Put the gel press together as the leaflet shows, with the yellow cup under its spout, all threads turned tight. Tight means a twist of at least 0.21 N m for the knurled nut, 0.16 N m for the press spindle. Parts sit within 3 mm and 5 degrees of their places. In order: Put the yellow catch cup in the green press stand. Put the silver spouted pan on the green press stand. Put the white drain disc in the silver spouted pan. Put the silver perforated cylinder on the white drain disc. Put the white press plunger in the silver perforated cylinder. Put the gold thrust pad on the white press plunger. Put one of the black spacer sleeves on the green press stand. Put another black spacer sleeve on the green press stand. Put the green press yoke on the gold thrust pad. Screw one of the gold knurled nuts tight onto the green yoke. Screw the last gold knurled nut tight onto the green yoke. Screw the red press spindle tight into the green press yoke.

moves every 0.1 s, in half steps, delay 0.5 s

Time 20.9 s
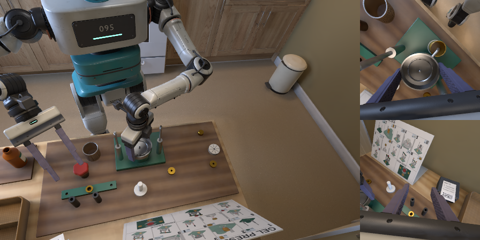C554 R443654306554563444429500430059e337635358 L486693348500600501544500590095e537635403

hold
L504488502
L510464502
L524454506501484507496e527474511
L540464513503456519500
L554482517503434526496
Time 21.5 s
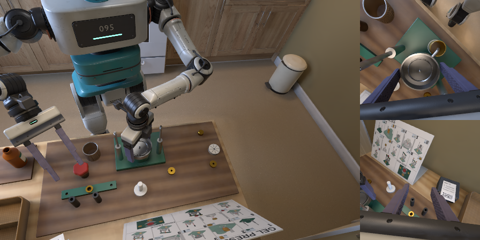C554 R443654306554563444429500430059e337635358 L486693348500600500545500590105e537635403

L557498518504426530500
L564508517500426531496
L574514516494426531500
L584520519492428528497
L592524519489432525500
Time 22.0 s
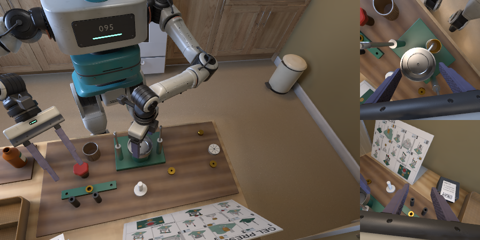C554 R443654306555563444429500430059e336634358 L491685350494600500530502595100e543632406

L592524517485434523497
L591524515482430523500
L590522514478428521496
L591522512474426516500
L596522511473426512496
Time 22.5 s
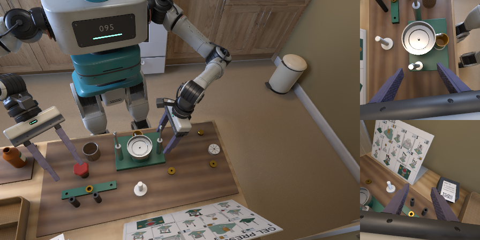C554 R443654306555563444429500430059e336634358 L510687354470594485461503592090e561641431

L597520513472426510500
L595518514471428509497
L589516516471432503500
L581514516474438501500
L564510511479450500500
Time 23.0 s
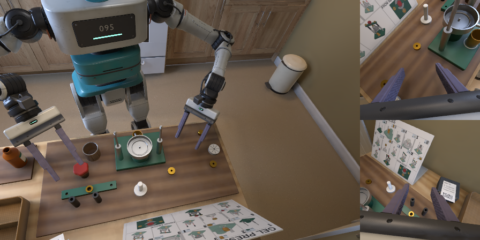C554 R443654306555563444429500430059e336634358 L535694358475582448412503547083e569642467

L546508508486466499500e474548519
L524504504493482498500
L508502501497494500497
L503498500500500500497
L501500502500500500497
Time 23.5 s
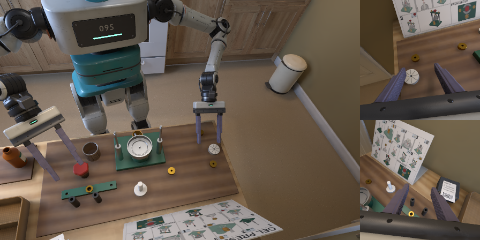C554 R443654306554563444429500430059e336634358 L560698363513564424401501484076e566641486

L500500500500500500497
hold
hold
L504522492e485530494
L506542482e468558490
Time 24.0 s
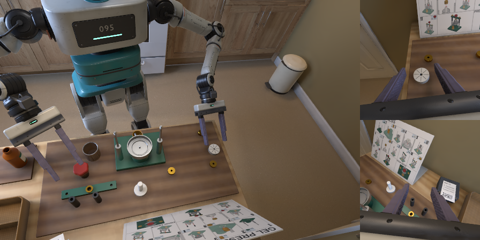C554 R443654306554563444429500430059e337635358 L566699364525559423405500469076e563648489

L506550482e464562488
L506540485e470548489
L502524493
hold
hold
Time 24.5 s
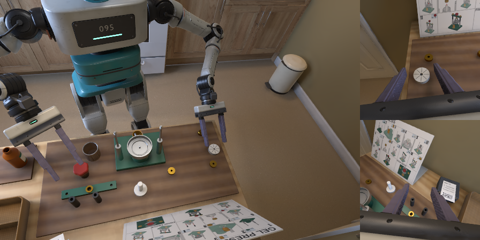C554 R443654306554563444429500430059e337635358 L567703363525559423405500469073e562650488

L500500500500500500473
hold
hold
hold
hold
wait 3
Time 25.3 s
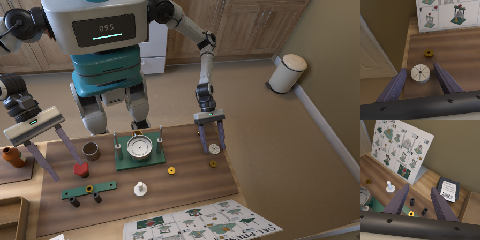C554 R443654306554563444429500430059e337634358 L567710360525559423405500469073e556660486

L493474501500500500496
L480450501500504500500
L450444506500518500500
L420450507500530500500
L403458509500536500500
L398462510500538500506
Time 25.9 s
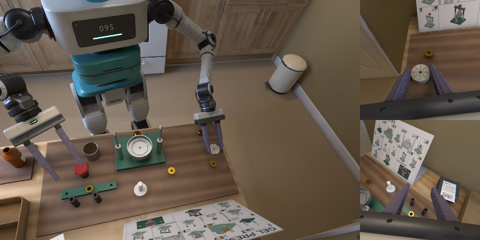C554 R443654306554563444429500430059e336634358 L567710360525559423405500469048e556660486

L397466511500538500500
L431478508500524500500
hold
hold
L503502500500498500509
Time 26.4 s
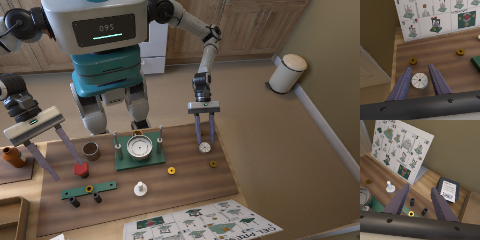C554 R443654306554563444429500430059e337634358 L552697362511559420401500487044e561651489

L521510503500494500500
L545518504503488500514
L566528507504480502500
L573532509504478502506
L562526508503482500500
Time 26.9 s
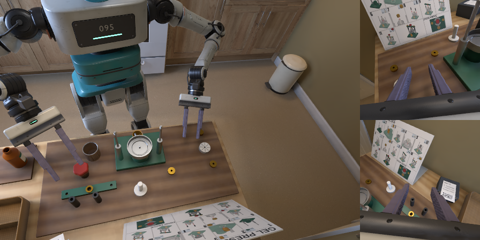C554 R443654306554563444429500430059e337634358 L537692363497559419400501505045e563647489

L544518505502486499500
L523510502
hold
hold
hold
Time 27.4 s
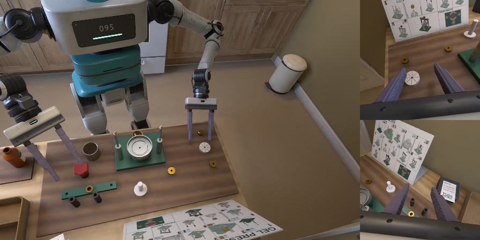C554 R443654306554563444429500430059e337634358 L550697365506561421400500492074e562647491

L502522490
L503542482
L502546480
L501538483500500500500e491524484
L501524492
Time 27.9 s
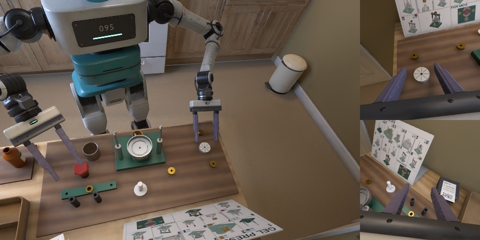C554 R443654306554563444429500430059e336634358 L556700365511561422401500486074e561648491

hold
hold
L498498501500500500471
L500500500
hold
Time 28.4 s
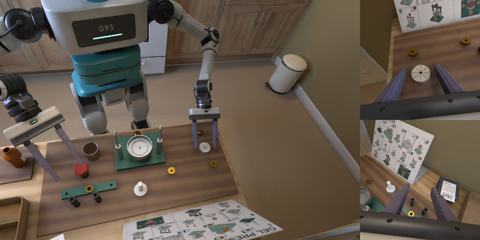C554 R443654306554563444429500430059e337635358 L557709361511561422401500486074e559655488

hold
hold
hold
hold
L500498500500500500496
hold
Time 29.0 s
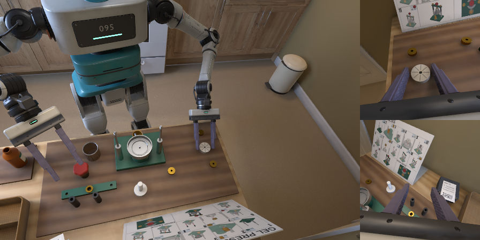C554 R443654306554563444429500430059e337635358 L557710361511561422401500486050e559656487

L500500500
hold
L498496501
L493476501
L481454503500504500500
L453444506500512500500
L424444509500522500500
L406450509500526500500
L400456511501526502500
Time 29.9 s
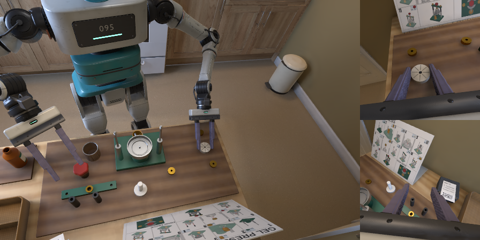C554 R443654306554563444429500430059e337635358 L556709361511561422401500486048e559655487

L398458512501526502500
L398458512500528500500e508494485
L397458511500528500500e506502476
L398458510498526501500e501512470
L398460502498528501500
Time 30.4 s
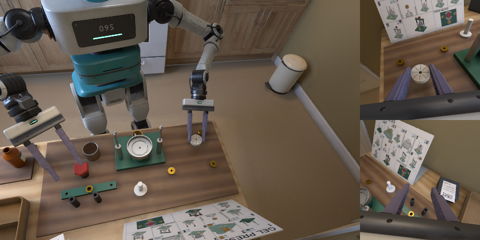C554 R443654306554563444429500430059e337635358 L541696363501561421400501499048e562650488

L400464490500528500500
L409474464501518502500
L420482439501508502500
L437492425
L451504423
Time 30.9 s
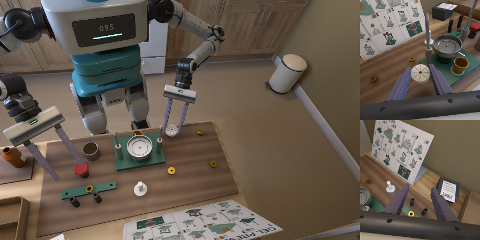C554 R443654306554563444429500430059e337634358 L514684366482562423403500523048e563650483

L468516443
L483522467
L494516487
L497506497
L500502500
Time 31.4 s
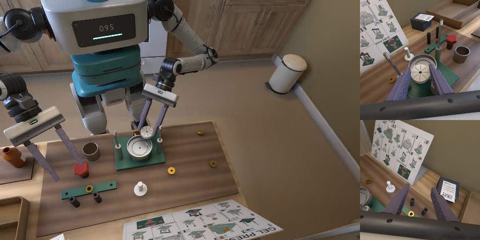C554 R443654306554563444429500430059e337635358 L491678355471562427407500537048e555665457

hold
hold
L501504502
L501508502
L501516502
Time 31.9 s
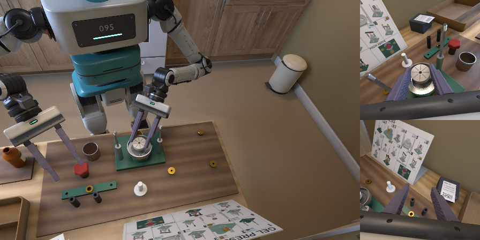C554 R443654306554563444429500430059e337634358 L485682346471562427407500537048e549669449

L500522500
L500524500
L500522500
L501516502
hold
hold
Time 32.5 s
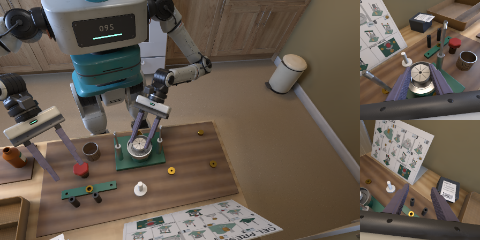C554 R443654306554563444429500430059e337634358 L486684346471562427407500537048e549670450

hold
L500498500500500500510
hold
hold
hold
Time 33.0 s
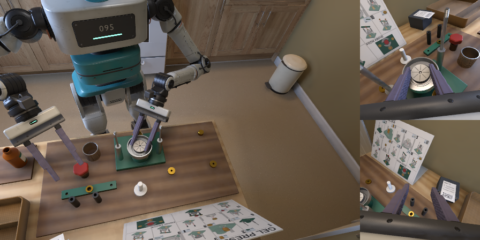C554 R443654306554563444429500430059e336634358 L486688347471562427407500537048e548671453

L500500500
hold
L500490506
L500470516
L489460530500504500503e516484500
L465462545500510500500e513488500
L439474549498514501508
L418488540498518501500
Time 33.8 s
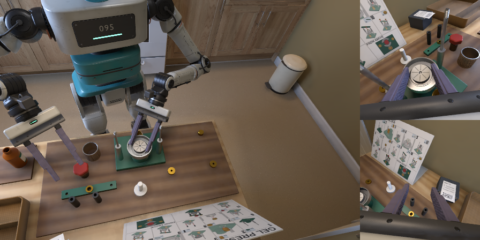C554 R443654306554563444429500430059e337634358 L486688347471562427407500537058e548671453

L406500522498520501506
L400504503498520501500
L403512487498520501505
L408526478498520501500
L420540473498518501503
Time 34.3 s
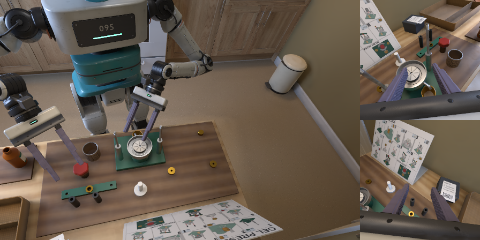C554 R443654306554563444429500430059e336634358 L479680356466561428409500542066e550669453

L432546471498516501500
L447542474498512501500
L464532478498508501500
L480520488500506500500
L493508495500502500500
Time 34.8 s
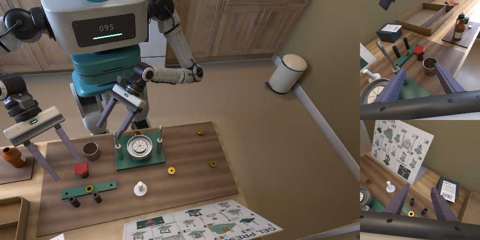C554 R443654306554563444429500430059e337634358 L453682356453560435419500558077e538675441

hold
L500500500
hold
L497510497
L494528492
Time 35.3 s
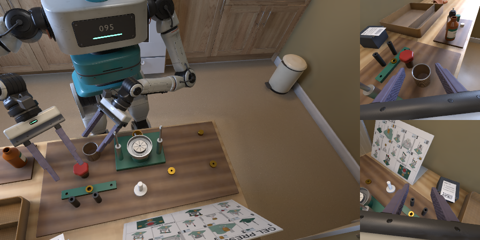C554 R443654306554563444429500430059e337634358 L440692350446559440425500567080e530677436

L491540489
L490542488
L490536488
L491532489
L492524494
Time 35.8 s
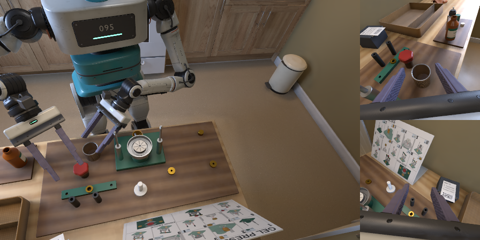C554 R443654306554563444429500430059e336634358 L439695349446559440425500566080e529678436

hold
hold
hold
L503500500500500500473
hold
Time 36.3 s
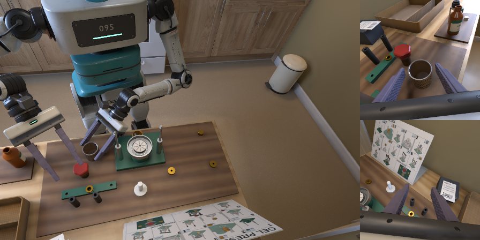C554 R443654306554563444429500430059e336634358 L436704346446559440425500566080e526680437

hold
hold
hold
hold
hold
L500500500500500500495
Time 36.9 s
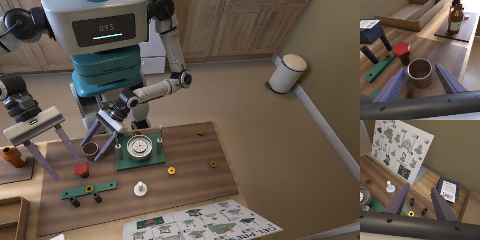C554 R443654306554563444429500430059e336634358 L436704346446559440425500566080e526680437

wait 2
L501476502e509492489
L508450506
L523432515500496500500
L535422523500490500500
L546418530500486500500
L554422533500486500500
L564430533500486500500
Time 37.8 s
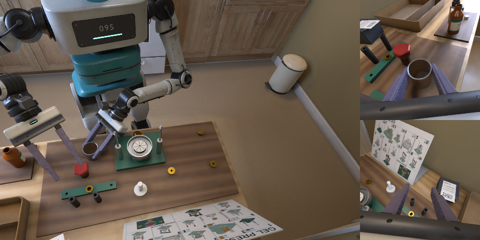C554 R443654306554563444429500430059e336635358 L437701346446559440425500566057e528679436

L573440530500484500500
L586458525500484500500
L594476515500482500500
L598490496500482500500
L596498474500484500500
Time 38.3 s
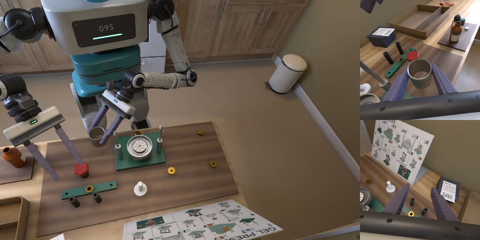C554 R443654306555563444429500430059e336634358 L448681354453559435419500559057e535676438

L582504452500486500500
L565508440499486498500
L542516454499490498500
L522520474499494498500
L509516489
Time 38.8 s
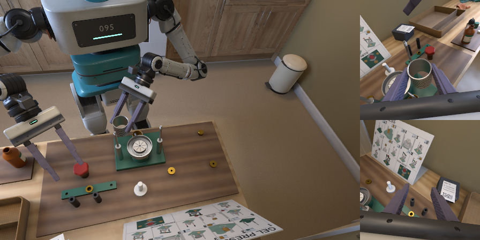C554 R443654306555563444429500430059e336634358 L470672358462559429411500546057e545672446

hold
hold
hold
L498502501
L498506501
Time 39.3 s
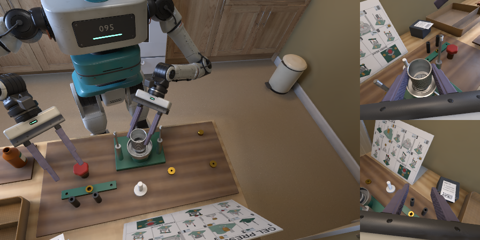C554 R443654306554563444429500430059e336635358 L485676346470559425407500538057e548669448

L498514501
L501520502
L501524502e502502514
L500524500e502502512
L500516500
hold
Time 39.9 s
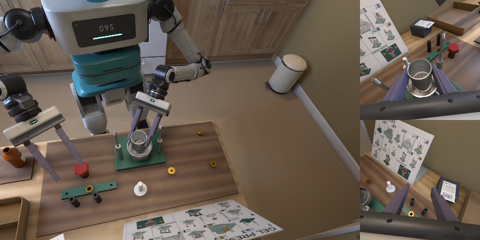C554 R443654306554563444429500430059e337635358 L485678346470559425407500537057e548670449

hold
L500500500500500500515
hold
hold
hold
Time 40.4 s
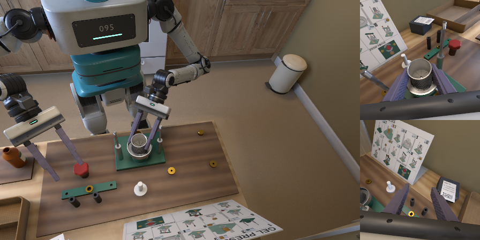C554 R443654306554563444429500430059e337635358 L485683346470559425407500537057e548671452

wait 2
R510508502500496500500 L501488507
R529522504500486500500 L503464519
R548536507499478498496 L505460535500496500495
R563546510500470497500 L505476553501488502500
R569550510500468497493 L526498559503484500493
R570554512499466498500 L562520555502486499500
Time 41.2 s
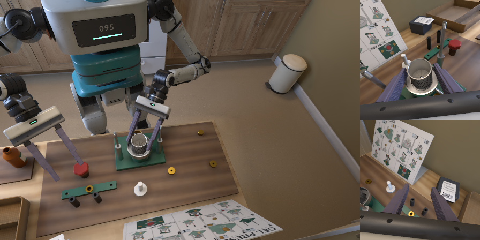C554 R443654306554563444429500430059e337635358 L485683346470559425407500537072e548671452

R568554513499466498497 L587534547502490499497
R568552513499466498500 L594536544501490502500e547432612
R567552512499468498500 L597536541501490502497e542418603
R567552512500468497500 L599536540502488499500e533412592
R566552513500466497495 L597536538502488499500e526408578
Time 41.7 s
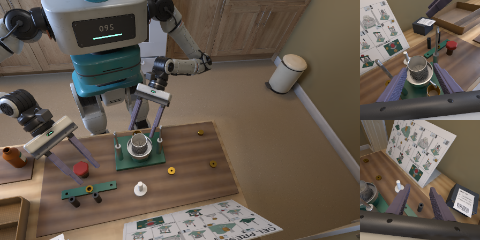C554 R459665309567562459448500415052e344644355 L490677358476559423404500529065e552668464

R564550511497468497500 L596536540502488499500e523402564
R556544511499472498500 L599536540502486499495
R540530508499480498500 L599534540500486500500
R522518505499488498500 L581528534500490500497
R508508504 L551520523502494499500
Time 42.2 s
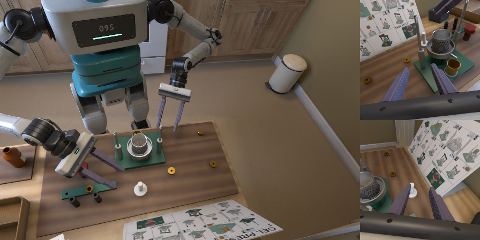C554 R476678312577561480474501403049e355650352 L513686369484560422402500520059e561651486

R500502500 L534512513502494499500
R499500498498500501500 L530510511
L529510512500496500500
L526510512500496500500
L530512514500496500500
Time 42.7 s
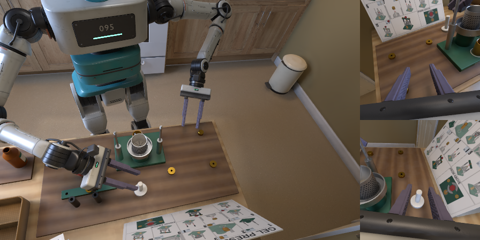C554 R489688314581559498497500400044e367655350 L539695379492561421400500510051e566625498

L537514516502496499500
L534512516500496500500
L519506510500496500500e490510516
Le494510508
R500500500
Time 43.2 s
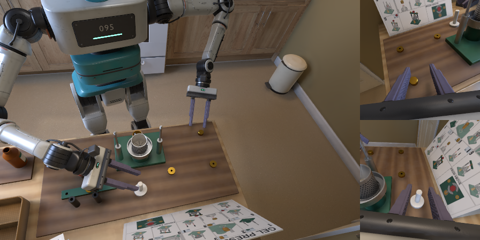C554 R489689314581559497497500400044e367655350 L547698382495561421400500506051e566620499

hold
R503508500
R511528501
R517544499
R518546500
